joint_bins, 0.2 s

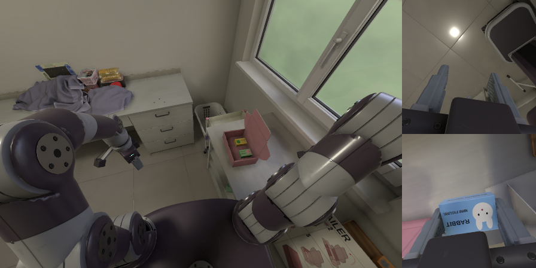R joints 63 9 22 109 -10 32 33, 213 -527 264, -1 -18 -98, -100 -3 2, 73. L joints 7 -8 29 115 -1 44 -57, 338 226 295, 0 1 -100, -77 -64 -1, 60. Torso joints 721. Base. Camera 16 -12 840, 61 -9 -78, -14 -99 0

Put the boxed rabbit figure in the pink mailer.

93 111 131 144 122 131 165 194 128 128 128 128 128 128 128 162 128 128 128 128
